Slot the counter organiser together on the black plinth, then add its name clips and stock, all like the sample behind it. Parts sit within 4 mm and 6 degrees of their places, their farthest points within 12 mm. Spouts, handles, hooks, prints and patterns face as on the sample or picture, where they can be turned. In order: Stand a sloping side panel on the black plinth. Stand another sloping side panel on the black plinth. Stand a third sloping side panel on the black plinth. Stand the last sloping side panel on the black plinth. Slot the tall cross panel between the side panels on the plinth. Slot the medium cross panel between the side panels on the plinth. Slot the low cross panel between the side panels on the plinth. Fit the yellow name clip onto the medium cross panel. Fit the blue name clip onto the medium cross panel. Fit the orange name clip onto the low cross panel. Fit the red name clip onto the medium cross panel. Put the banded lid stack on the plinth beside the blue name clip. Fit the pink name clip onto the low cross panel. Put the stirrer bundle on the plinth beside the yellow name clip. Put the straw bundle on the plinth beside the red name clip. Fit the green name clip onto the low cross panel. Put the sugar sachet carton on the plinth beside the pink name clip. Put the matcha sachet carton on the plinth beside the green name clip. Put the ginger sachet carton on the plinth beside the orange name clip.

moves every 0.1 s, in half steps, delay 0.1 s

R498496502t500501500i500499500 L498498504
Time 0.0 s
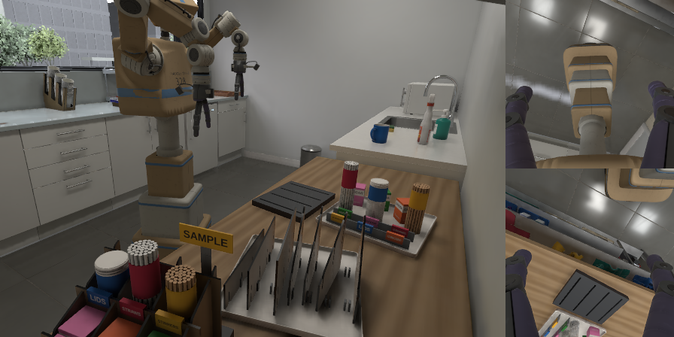C519 R460553512500600500514500599126t500426646i500574647e418456488 L488534602500600500486500401126t500575646i500426647e469456654

R491496491500502500500t500512500i500488500
R479494471498506498500
R462492447498508498500t500511499i500489499
R448490426498512498500t500507499i500490499
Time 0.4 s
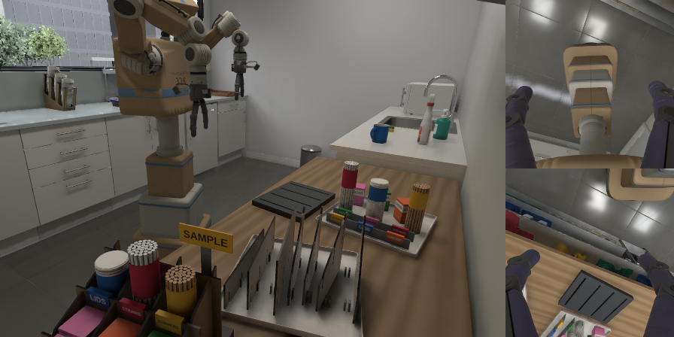C519 R457553507501600500516500599110t500437646i500563647e414458486 L488534602500600500486500401126t500575646i500426647e469456654

R439490414496514498500t500506500i500489500e415532472
R437490416496514500500t500506500i500488500e418506495
R435488418496516500500t500506500i500488500e421496507
R431486417494518497500t500507500i500488500e419510505
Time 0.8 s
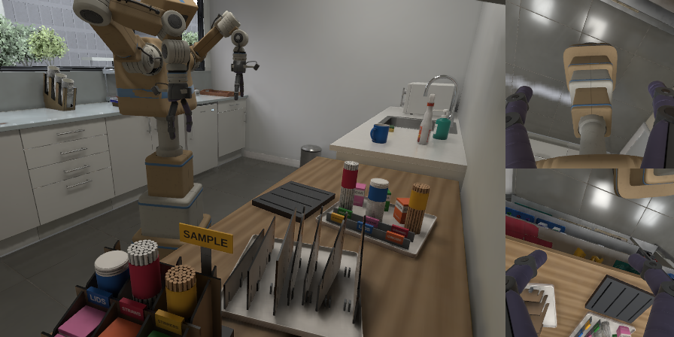C519 R445552488502600499526500596089t500444646i500550647e395463481 L488534602500600500486500401126t500575646i500426647e469456654

R427488419494518497500t500507500i500488500e424508509
R423488421496516500500t500508500i500488500
R420486422496516500500t500508500i500488500
R418486424494518497500t500508500i500488500
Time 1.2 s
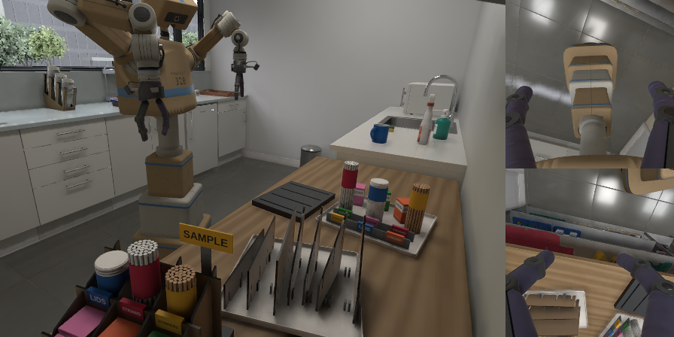C519 R429550471504600497538501592067t500453646i500537647e377464483 L488534602500600500486500401126t500575646i500426647e469456654

R418488430496520498500t500508500i500488500
R413486432496520498500t500511500i500488500
R413486436496518498500t500512500i500488500
R408486441496518498500t500512500i500495500
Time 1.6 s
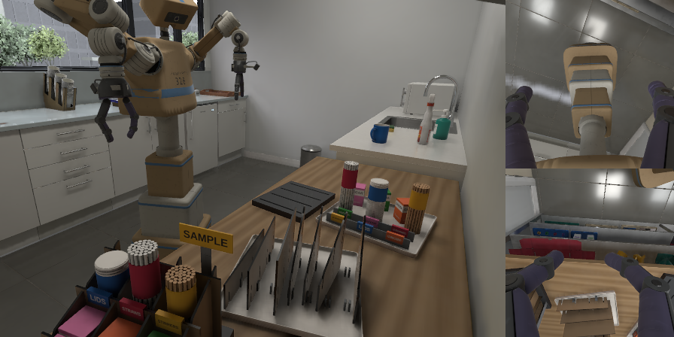C519 R411548455507600495551501586042t500464646i500523647e366462490 L488534602500600500486500401126t500575646i500426647e469456654

R408486445496520498500t500512500i500495500
R407486451496520498500t500512500i500496500
R402486456496520498500t500503500i500498500
R402486462496520498500t500508497i500484494
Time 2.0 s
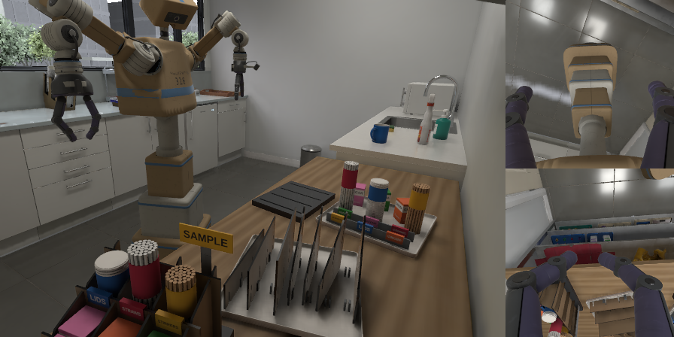C519 R391546442508599492563501578021t500479646i500517647e359461495 L488534602500600500486500401126t500575646i500426647e469456654

R415488470496516498500t500505500i500499500
R436490480498512498500t500511496i500486494
R461492489t500519492i500477487
R484496498498504500500t500499501i500505502
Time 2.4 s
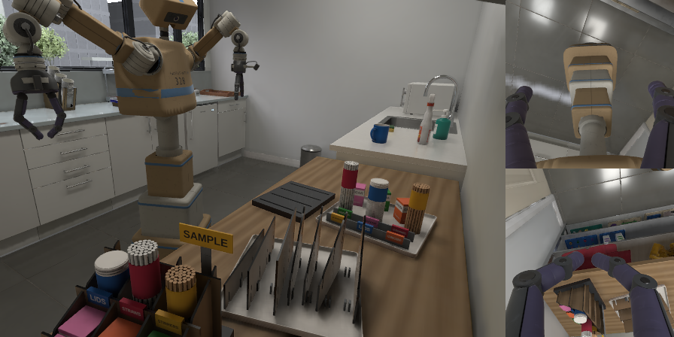C519 R374544436510599490571500570003t500487644i500507643e356462497 L488534602500600500486500401126t500575646i500426647e469456654

Ri500512505
hold
hold
hold
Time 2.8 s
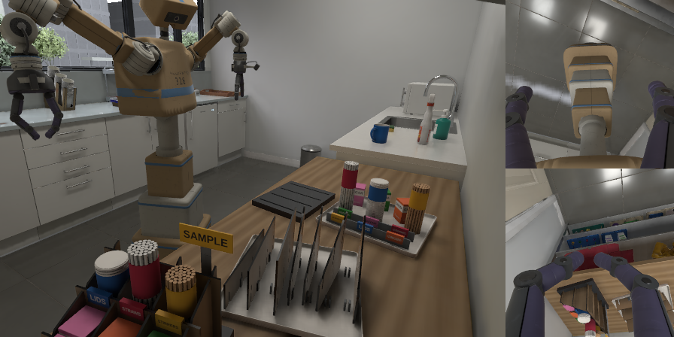C519 R374544436510599490572500569012t500485646i500513646e356462497 L488534602500600500486500401126t500575646i500426647e469456654

hold
R498494504
R497494506
hold
hold
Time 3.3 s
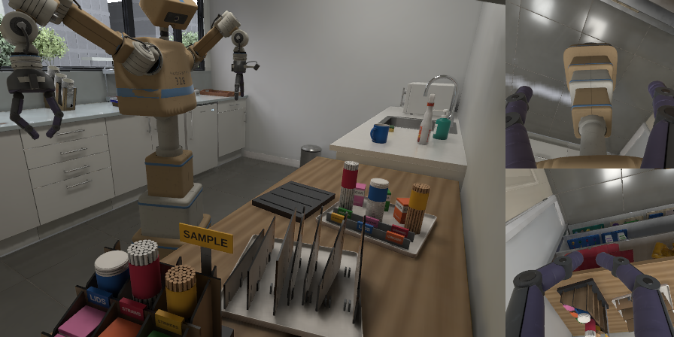C519 R373543436510599490572500569014t500484646i500515646e355462498 L488534602500600500486500401126t500575646i500426647e469456654

hold
B500499502
B498496506
B496492512
B495487519
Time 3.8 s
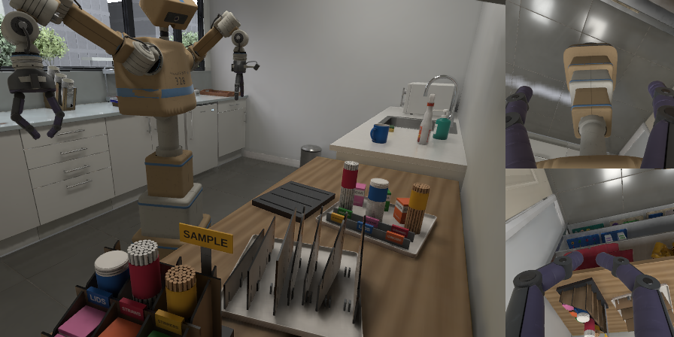C519 R375543436510599490571500570014t500484646i500515646e356462497 L488534602500600500487500401126t500575646i500426647e468456654

B494483526
B492479533
B490475539
B488471545
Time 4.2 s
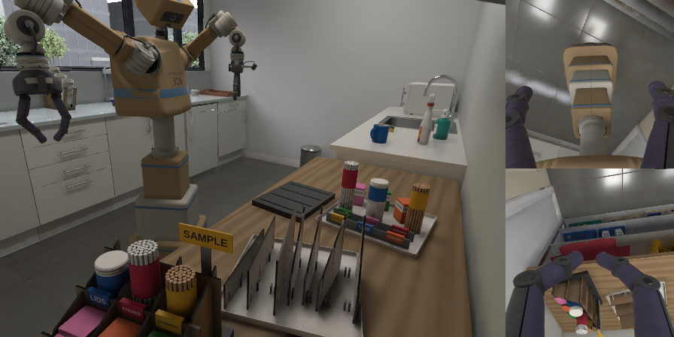C519 R385544427511599490566500575014t500484646i500515646e362462486 L485534602500600500495500400126t500575646i500426647e461456651

B487468550
B487465555
B486461559
B485459562
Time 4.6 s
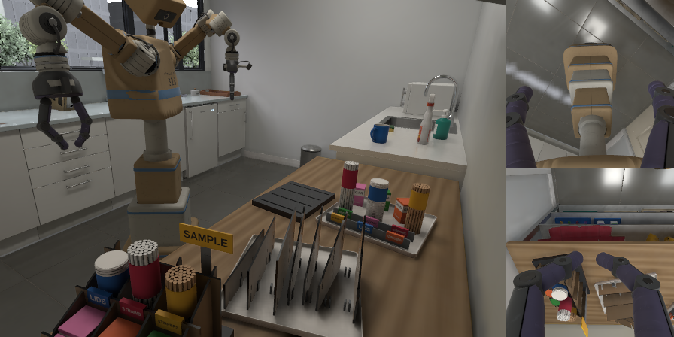C519 R406543413512599492554500584014t500484646i500515646e375462469 L479534601500600500510500401126t500575646i500426647e448456647

B484457565
B484455569
B484453572
B483453572
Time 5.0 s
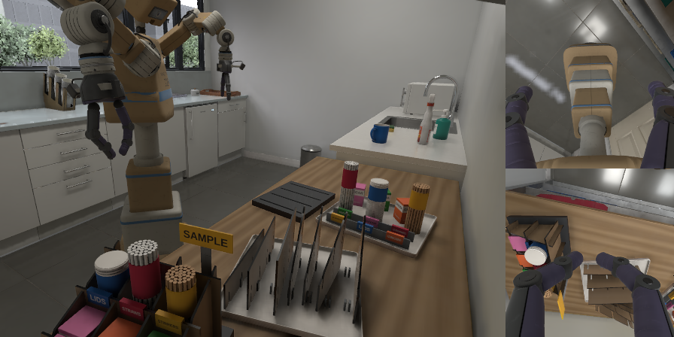C519 R438543400513599495536500593014t500484646i500515646e396462448 L471534599500600500530500405126t500575646i500426647e432456637

B483452573
B483453571
B483454570
B483453572
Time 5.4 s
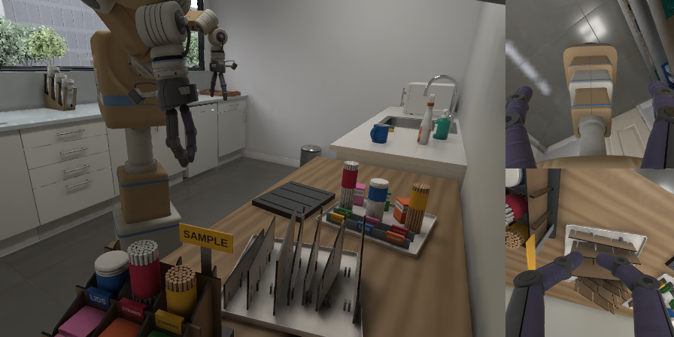C519 R475544393514599498515500599014t500484646i500515646e423462431 L464534594500600500550500413126t500575646i500426647e417456624

B484455569
B485457566
B486459563
B486461559
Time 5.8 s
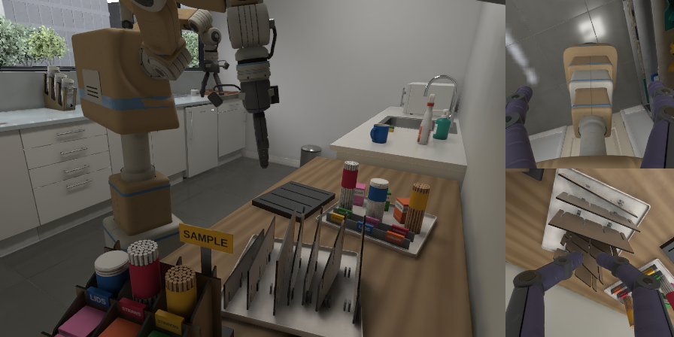C519 R512544394514599501493500600014t500484646i500515646e453462420 L458534588500600500567500426126t500575646i500426647e406456607

B486464555
B487467551
R496496500 B489470547
B490474540
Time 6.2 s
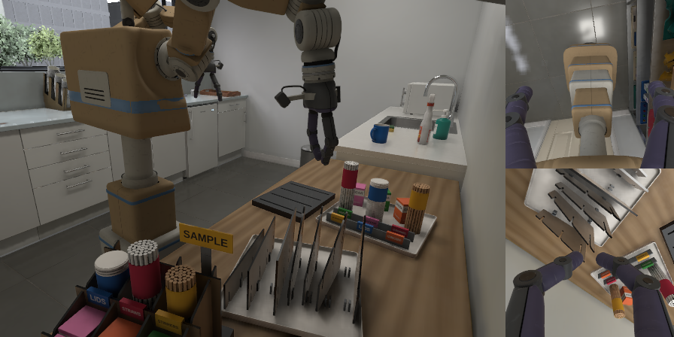C519 R541543401514599503476500597014t500484646i500515646e478461416 L454534583500600500579500439126t500575646i500426647e399456593

B491477535
B493482528
B495486522
B496491514
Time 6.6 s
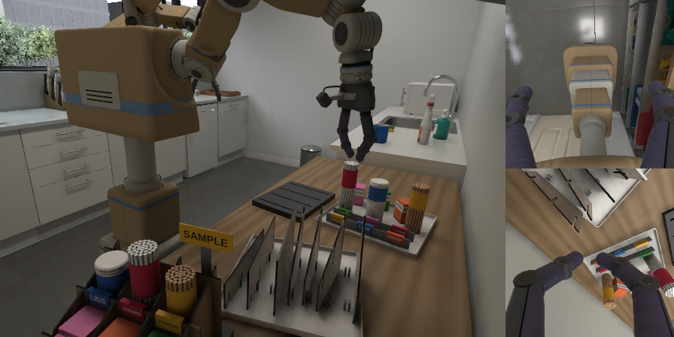C519 R558543408513599505465500594014t500484646i500515646e494461416 L452534579500600500585500448126t500575646i500426647e397456583

B498495508
hold
hold
hold
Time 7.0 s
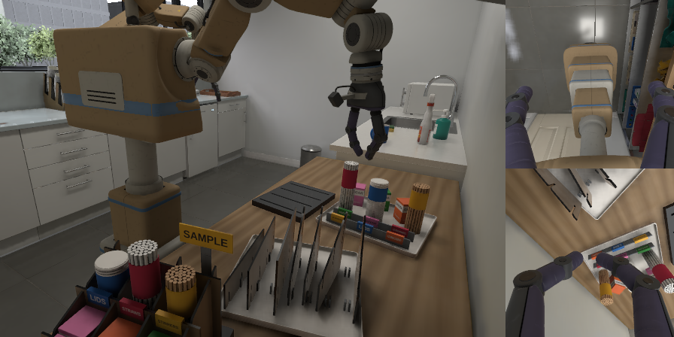C519 R563543410513599505463500593014t500484646i500515646e499461417 L452534579500600500587500450126t500575646i500426647e396456581

hold
R497514488494488503500
R495532475487476509500
R494552463482462516500
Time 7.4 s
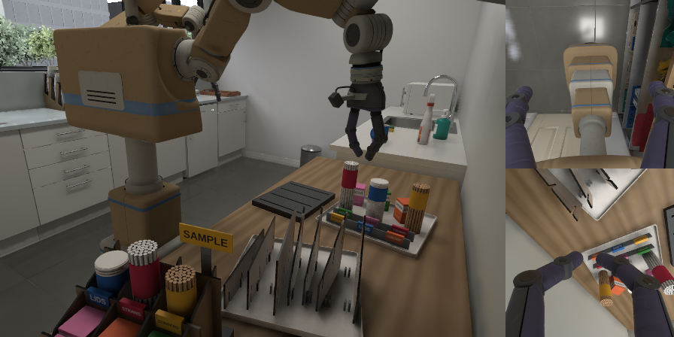C519 R562545409512599504459501591014t500484646i500515646e500462417 L452534578500600500587500450126t500575646i500426647e397456580

R495566453477450522500
R494574447475446523500
R492576445477444527500
R492574447480444530500
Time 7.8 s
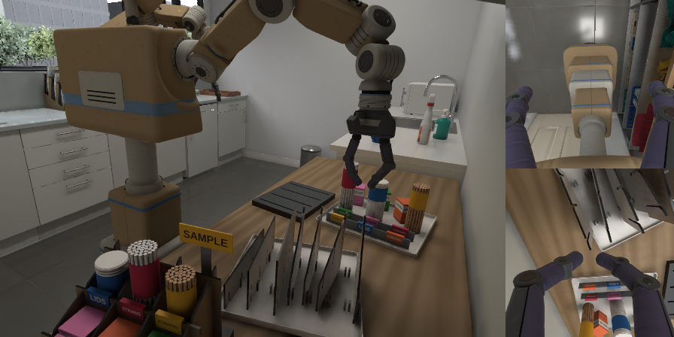C519 R562559399498600490430505572014t500484646i500515646e513466423 L452534579500600500587500450126t500575646i500426647e397456580

R494572451483448528500
R494558461487460523500
R493540475492474515500
R493520487495488507500
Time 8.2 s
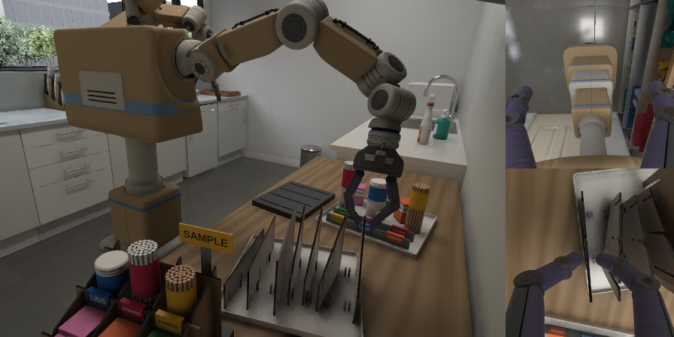C519 R561575389483596476409494541014t500484646i500515646e527479430 L452534579500600500587500450126t500575646i500426647e396456581

R495504495498496502500
hold
hold
R498514502498500500500
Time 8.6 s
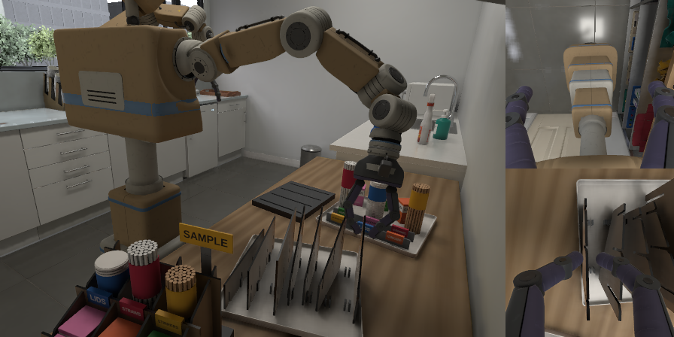C519 R560577387481594473407492536014t500484646i500515646e529483432 L452534579500600500587500450126t500575646i500426647e396456581

R500532502
R500538502498500498500
R498536502
R496530502
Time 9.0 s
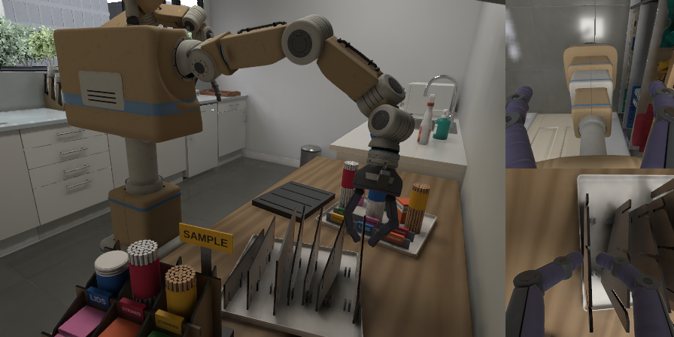C519 R561583387481594472407492536014t500484646i500515646e530487432 L452534579500600500587500450126t500575646i500426647e396456580

R496522500
R496512500
hold
hold
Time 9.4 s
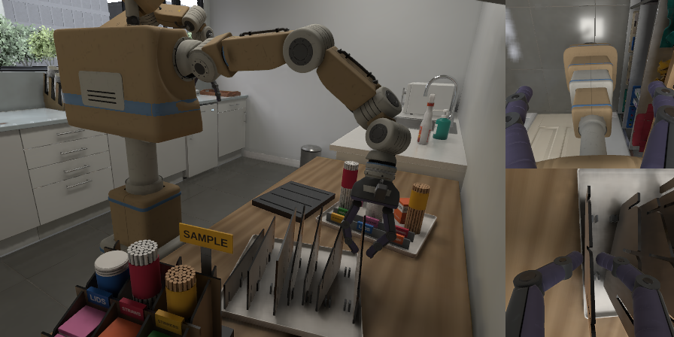C519 R561589387482594472407493536014t500484646i500515646e531491432 L452534579500600500587500450126t500575646i500426647e396456581

Rt500504500i500496500
hold
Rt500504500i500495500
Rt500504500i500495500
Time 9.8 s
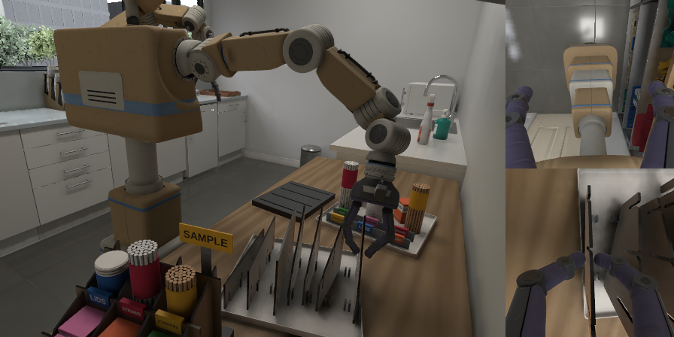C519 R561589387482594472407493536008t500488646i500512646e531491432 L452534579500600500587500450126t500575646i500426647e396456581

Rt500504500i500495500
Rt500504500i500495500
Rt500501500i500498499
Rt500511495i500482491
Rt500522487i500468479
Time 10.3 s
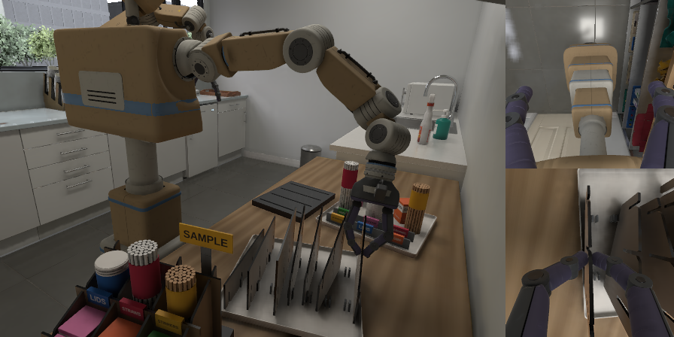C519 R561589387482594472407493536001t500491646i500509647e531491432 L452534579500600500587500450126t500575646i500426647e396456581

Rt500529481i500460469
R496494502
R496484502t500528482i500460470
R496472500
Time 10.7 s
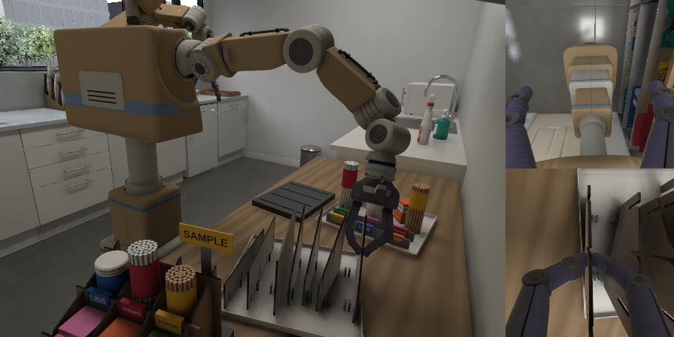C519 R561589388482594472407493536000t500493645i500506646e531490432 L452534579500600500587500450126t500575646i500426647e396456581

R496462500
R496460500
R496474500
R496490500
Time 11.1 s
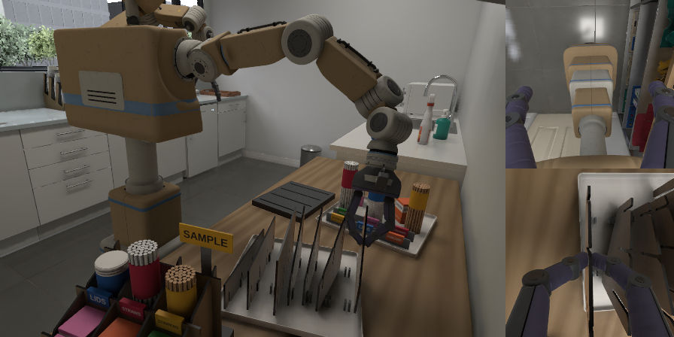C519 R561583387482594471407493536000t500493645i500506646e530485432 L452534579500600500587500450126t500575646i500426647e396456581

hold
hold
R496474504500502500500
R497448512500504498500
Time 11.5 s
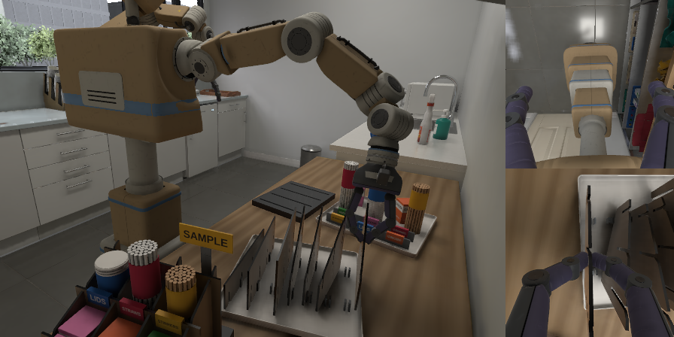C519 R561582387482594472407493536000t500493645i500506646e530485432 L452534579500600500587500450126t500575646i500426647e396456581

R495426526500510498500
R494412538502516496500
R495404546502518496500
R496402548502520496500
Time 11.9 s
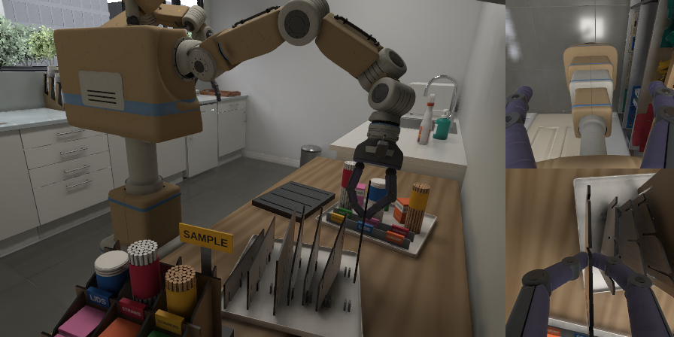C519 R561567393482595473410495542000t500493645i500506646e526474432 L452534579500600500587500450126t500575646i500426647e396456581

R496408552504522496500
R496420556504524496500e492466519
R496440570505530495500e494472519
R496464586505536495500e497474524
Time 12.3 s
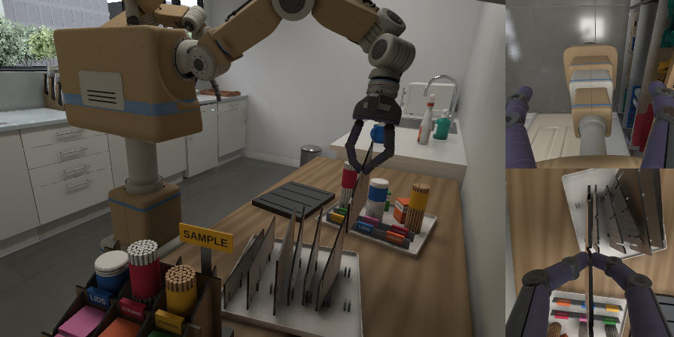C519 R561548404482596477417497556000t500493645i500506646e522462436 L452534579500600500587500450126t500575646i500426647e396456580

R494478600505542495500e501478526
R496486604507544495500e501482524
R496492604506544497500e504490521
R496492604506544497500e506494517
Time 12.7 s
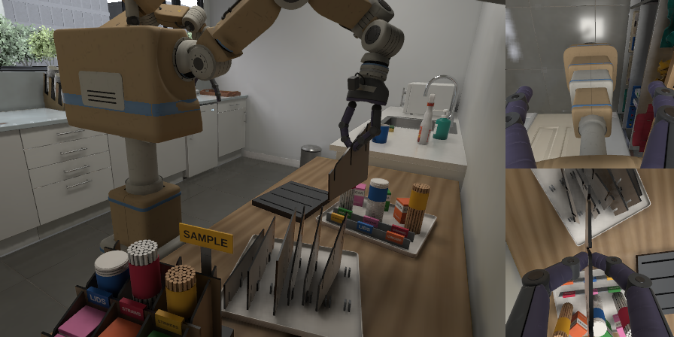C519 R561543425481597485437499578000t500493645i500506646e520456440 L452534579500600500587500450126t500575646i500426647e396456580

R496492604506546497500e506496515
R496494606506546499500e510500517
R495494608506546499500e512502519
R496494606506544501500
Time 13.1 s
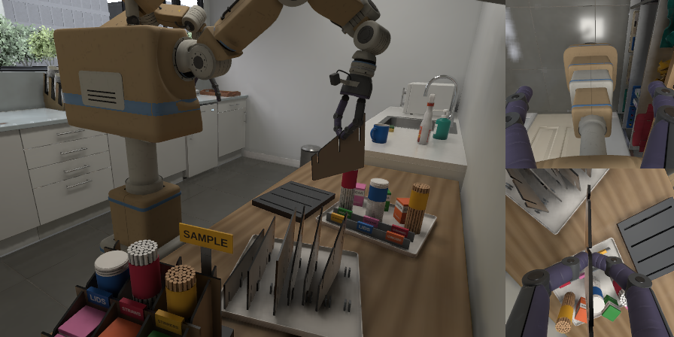C519 R561541449480598495466498594000t500493645i500506646e521454444 L452534579500600500587500450126t500575646i500426647e396456580

R496492604506544501500e518510518
R496494604508546503500e518508520
R496494604507546505500
R496496604505544505500
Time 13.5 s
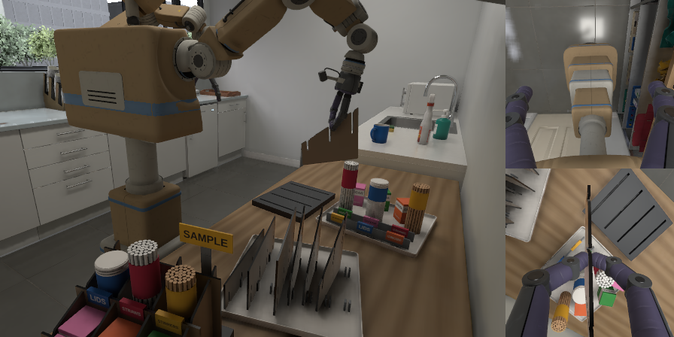C519 R561541472479598505499495600000t500493645i500506646e524455448 L452534579500600500587500450126t500575646i500426647e396456580

R496500602505544505500
R498506600505542505500
R498528584505536505500
R496554570505530505500
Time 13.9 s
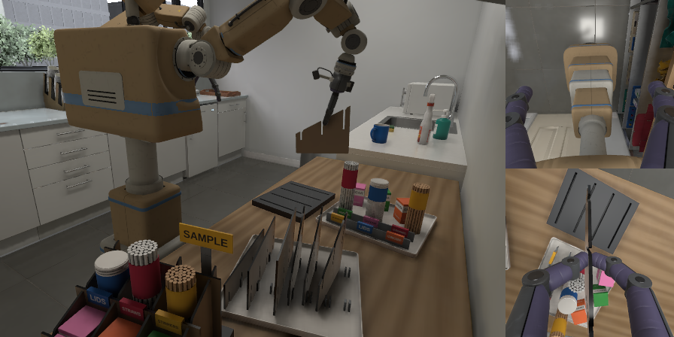C519 R561541495479597513531494595000t500493645i500506646e530459453 L452534579500600500587500450126t500575646i500426647e396456580

R497572558505526505500
R498586554505524505500
R498588552505524505500
R498590552504524504500
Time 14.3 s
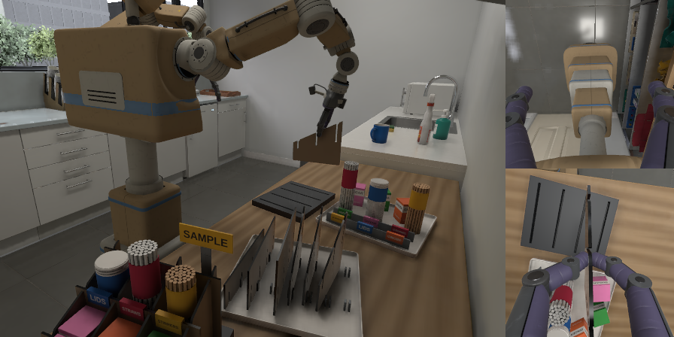C519 R561557509478596519549494587000t500493645i500506646e537470458 L452534579500600500587500450126t500575646i500426647e396456580

R496588548504522504500
R497588544504520504500
R499572528504514502500
R499550512
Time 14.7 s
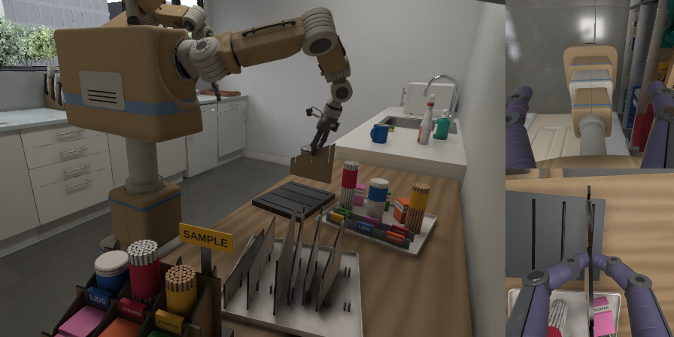C519 R560576520477594524562496578000t500493645i500506646e542480467 L452534579500600500587500450126t500575646i500426647e396456580

R498524502
R498506500502502498500
hold
hold
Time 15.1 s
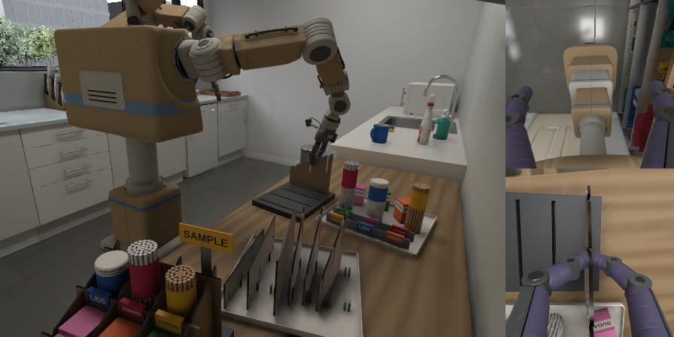C519 R561584522478594525565495576000t500493645i500506646e543484469 L452534578500600500587500450126t500575646i500426647e396456580

R498498498500500498500
R498502496500500496500
R498508498
R498512498
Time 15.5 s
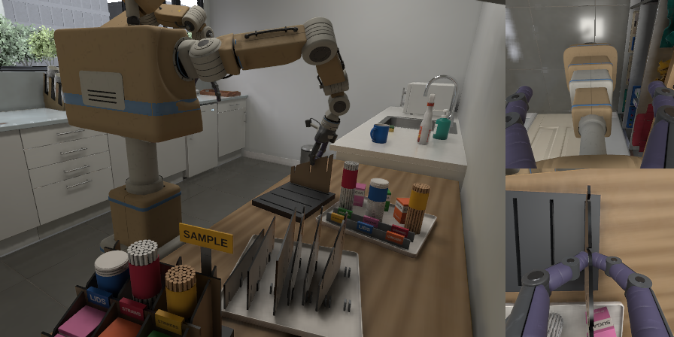C519 R561585522479594526565494576000t500493645i500506646e543485469 L452534579500600500587500450126t500575646i500426647e396456580

R498518498
R496522500
R496528498
R496526500
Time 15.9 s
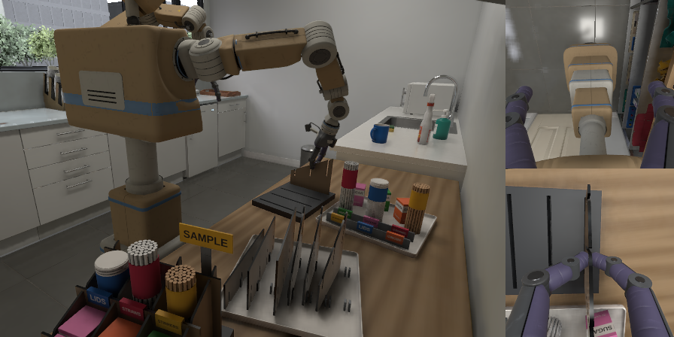C519 R561589522479594526565493576000t500493645i500506646e543487470 L452534579500600500587500450126t500575646i500426647e396456580

R496522496
R497518494
R497508494e499496508
R495500493e499492510
